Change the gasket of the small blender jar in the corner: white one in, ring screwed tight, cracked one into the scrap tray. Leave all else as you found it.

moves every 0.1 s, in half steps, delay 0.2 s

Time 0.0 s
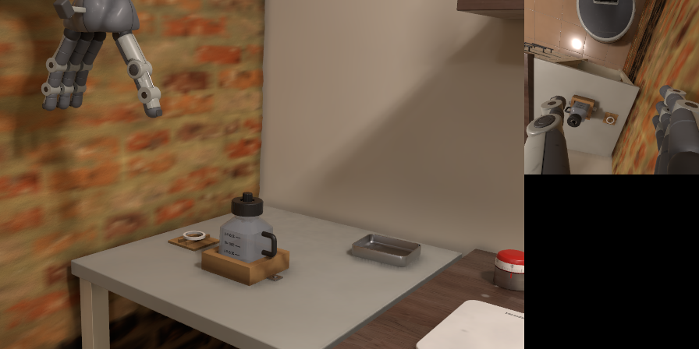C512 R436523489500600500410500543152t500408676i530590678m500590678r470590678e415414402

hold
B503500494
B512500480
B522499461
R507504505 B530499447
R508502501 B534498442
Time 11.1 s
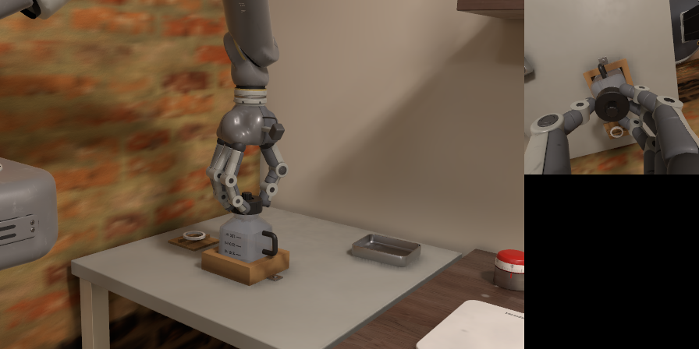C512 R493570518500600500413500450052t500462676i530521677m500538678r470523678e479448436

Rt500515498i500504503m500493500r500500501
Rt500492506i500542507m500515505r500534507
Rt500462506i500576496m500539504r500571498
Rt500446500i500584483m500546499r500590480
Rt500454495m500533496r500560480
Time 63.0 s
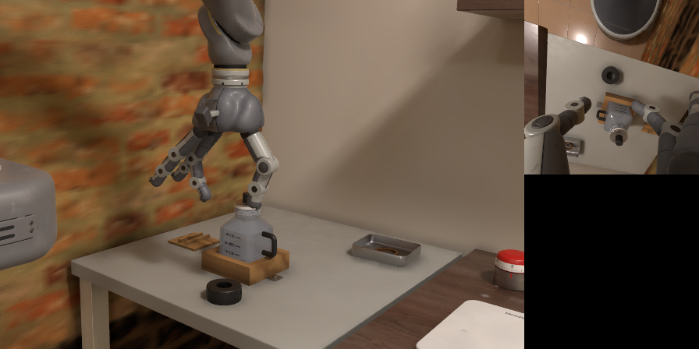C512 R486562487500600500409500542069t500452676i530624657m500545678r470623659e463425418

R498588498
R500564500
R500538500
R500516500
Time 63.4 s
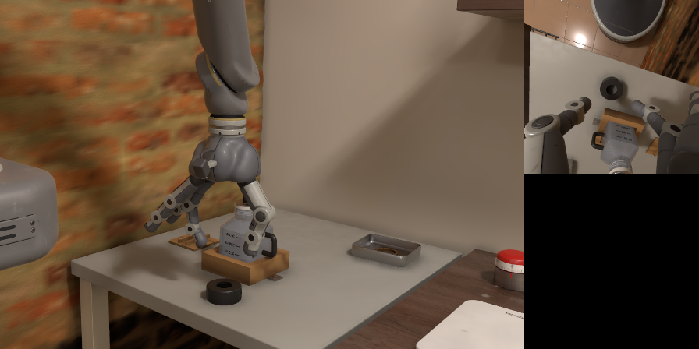C512 R485581484500600500409500541069t500452676i530624657m500545678r470625657e470433426

hold
hold
hold
R500514500t500501500m500499500
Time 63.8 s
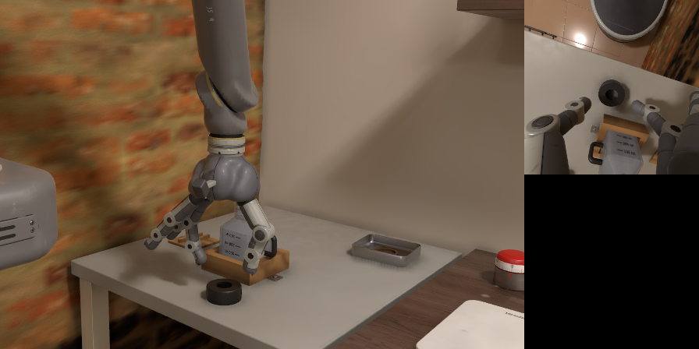C512 R485586484500600500409500541069t500452676i530624657m500545678r470625657e472436428

R498530498
R498542498
R498548500t500504500m500496500
R500538500t500505500m500495500
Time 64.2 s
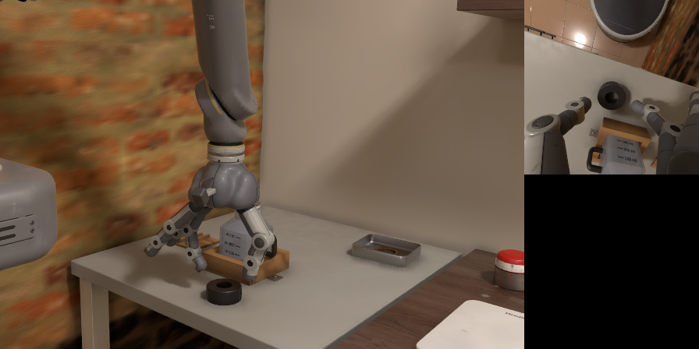C512 R485590484500600500409500541069t500453676i530625657m500545678r470625657e472438430

R500526500t500505500m500495500
R502512500t500505500m500495500
R500504500t500505500m500495500
Rt500505500m500495500
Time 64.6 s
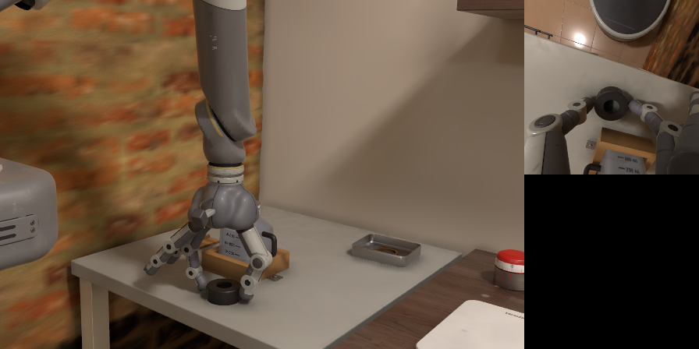C512 R485598483500600500409500541060t500457676i530625657m500540678r470625657e475443435

Rt500503499m500496499
Rt500508498i500495504m500487497r500497503
Rt500514497i500493506m500478494r500493506
R500496500t500515496i500492506m500476493r500492506
R500484500500496500500t500516496i500492506m500475493r500492506
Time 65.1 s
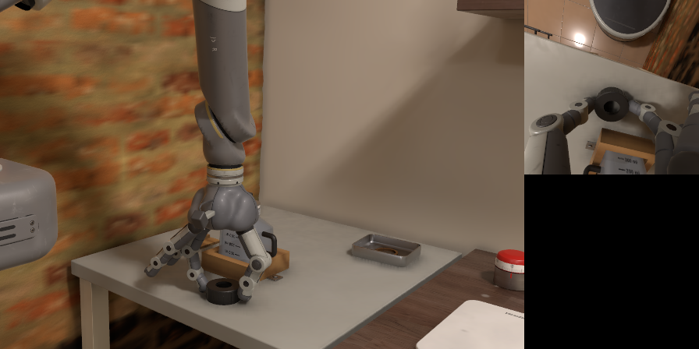C512 R485599484500600500409500541054t500460676i530624658m500538678r470624657e475444435

R500466500500492500500i500492506r500492506
R500438500500488500500i500492505r500492505
R500414498498484500500i500492505r500492505
R500400498498482500500i500492505r500492505
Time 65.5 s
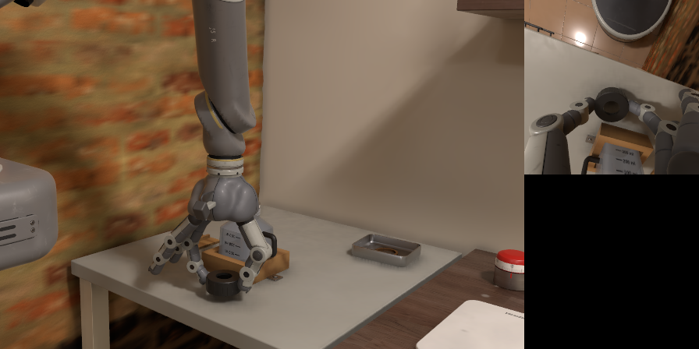C512 R485595484500600500408500538052t500461675i530614665m500537678r470614665e474441433

R500396500500480502500i500492505r500492505
R501396506500476502500i500492504r500492505
R506402517498472500500i500491504r500493504
R512424547498462500500
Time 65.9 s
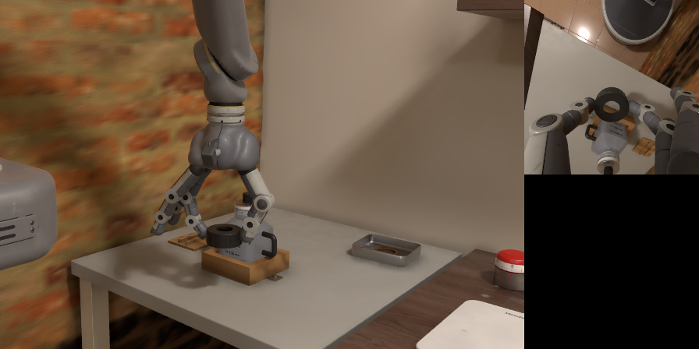C512 R485571484500600501403500523052t500461675i530603672m500537678r470603672e468430421

R518448576498450500500
R522476594498444502500
R525494602500444502500
R524500598500446500500
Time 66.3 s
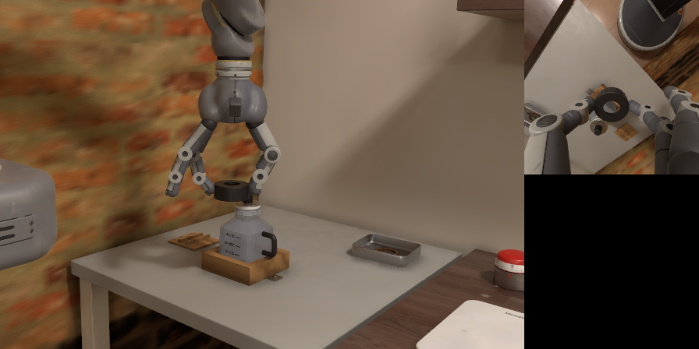C512 R488556496501600500400500491052t500461675i530596675m500537678r470598675e466427418

R521502588502452498500
R514512561502468500500
R508520529502484500500
R503516510
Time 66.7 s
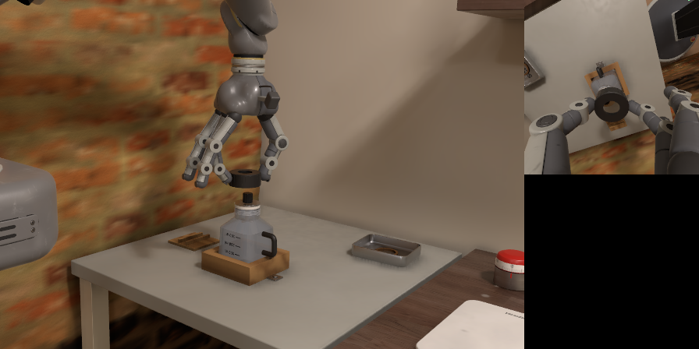C512 R492556516500600499411499454052t500461675i530596675m500537678r470598675e475439430

hold
hold
hold
R504510498
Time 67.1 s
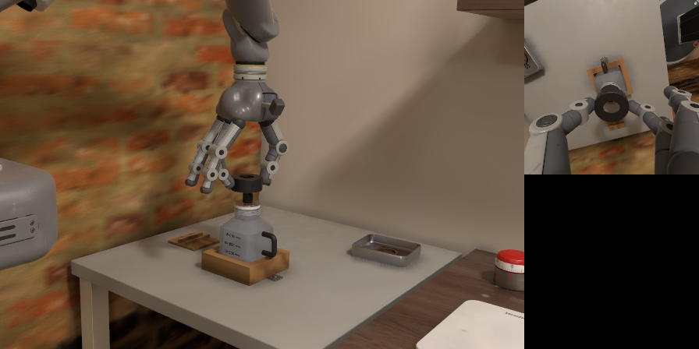C512 R493559518500600500413500450052t500461675i530596675m500537678r470598675e476443433

R504520498
R502526498e513516504
R502526500
R502524500
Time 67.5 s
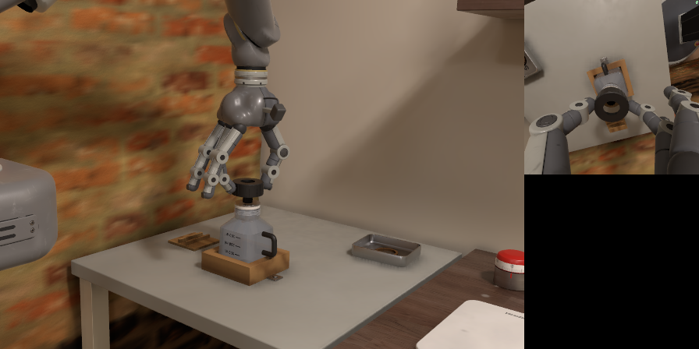C512 R494562518500600500413500451052t500461675i530596675m500537678r470598675e477444433

R500520500
R498518500
R500514500
hold
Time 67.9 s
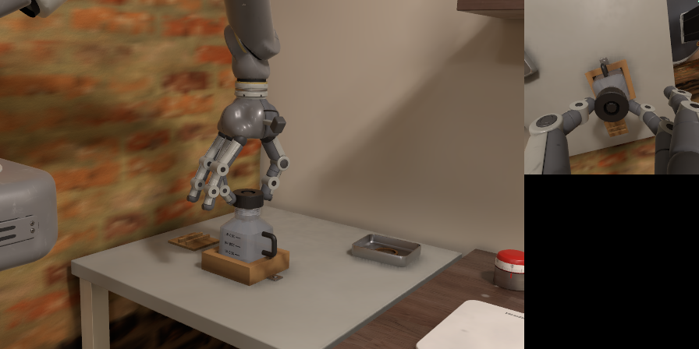C512 R494567518500600500413500451052t500461675i530596675m500537678r470598675e479447434

hold
hold
R500498500500532500500
R500500500500566500500
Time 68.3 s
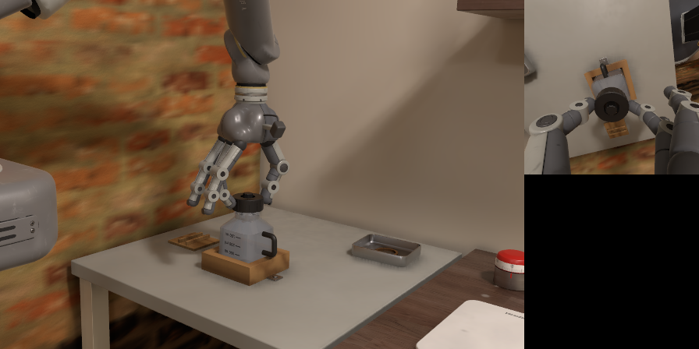C512 R494569518500600500413500450052t500461675i530596675m500537678r470598675e479448435

R498500498500586500500
R498500498500596500500
R500500500500602500500
R500500500500604500500
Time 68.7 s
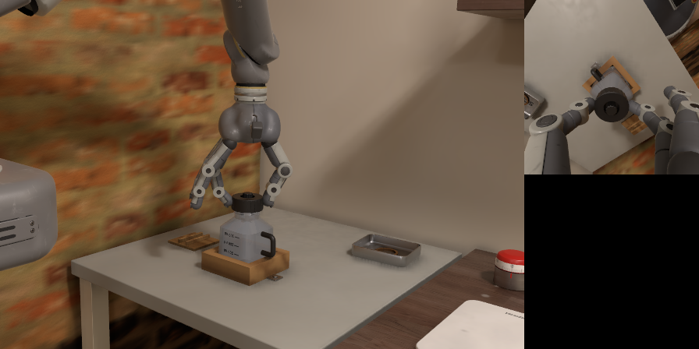C512 R494569518500600500400500500052t500461675i530596675m500537678r470598675e476446436

R500500500500604500500
R500500500500604500500
R502500500500604500500
R500500500500606500500
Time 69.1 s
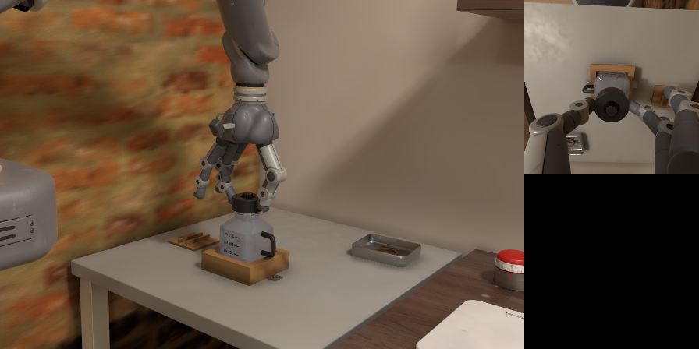C512 R493569518500600500423500564052t500461675i530596675m500537678r470598675e471444439

R500500500500608500500
R500500500500608500500e476494515
R500500500500608500500
R502500500500608500500
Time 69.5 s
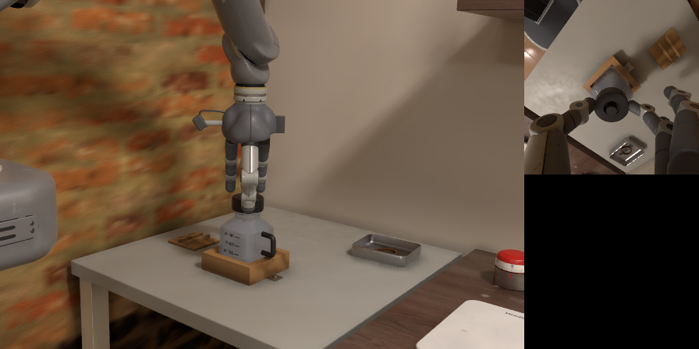C512 R493569518500600500504500600052t500461675i530596675m500537678r470598675e464442443

R500500500500608500500
R500500500500610500500
R500500500500608500500
R502500498500608500500
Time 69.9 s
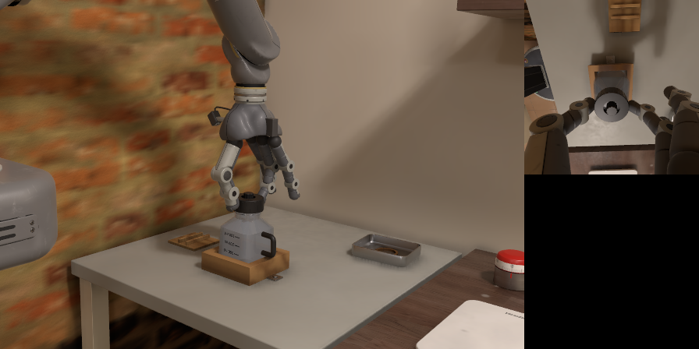C512 R494569518500600500577500564052t500461675i530596675m500537678r470598675e458441447

R500500498500608500500
R500500500500608500500
R500500500500608500500
R500500500500608500500
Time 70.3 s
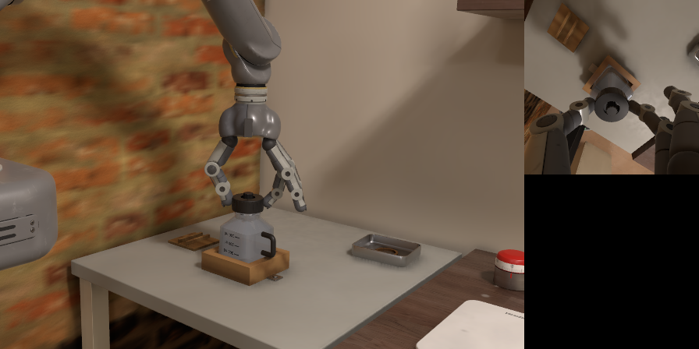C512 R494569518500600500599500486052t500461675i530596675m500537678r470598675e451441451

R502500498500608498500
R502500498500608498500e470506518
R500500498500608500500
R500500498500608500500
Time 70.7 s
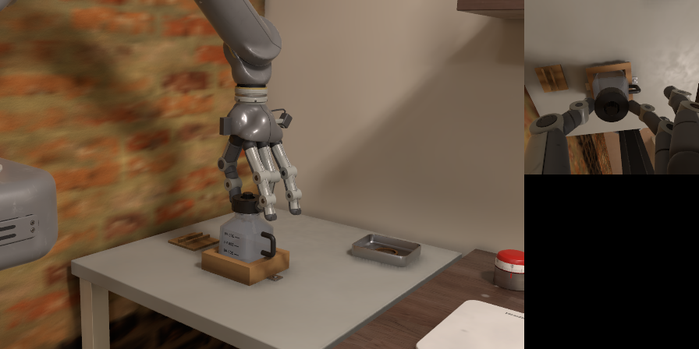C512 R494569518500600500556500417052t500461675i530596675m500537678r470598675e444442455

R500500498500608498500
R498500500500608500500t500514497i500499501m500478494r500499500
R500500500500588500500t500506499m500490498
R502500498500556500500t500499500i500500499m500501500r500501500
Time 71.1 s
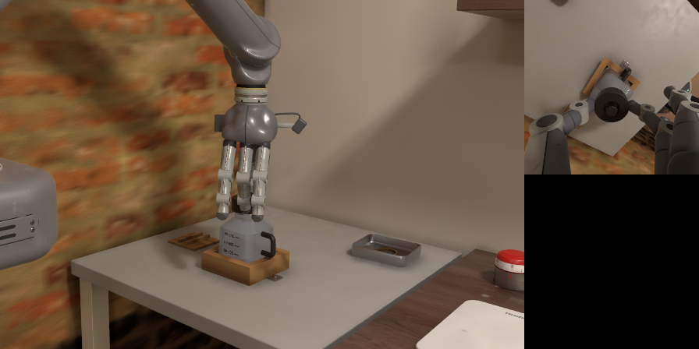C512 R494569518500600500487500401052t500461675i530596675m500537678r470598675e437444460

R500500498500516500500t500498500i500500499m500502500r500501500
R498500498500478500500t500497500m500503500
R498500498500442500500t500497500i500501500m500503500
R500500500500412500500t500496500i500512495m500504500r500510494
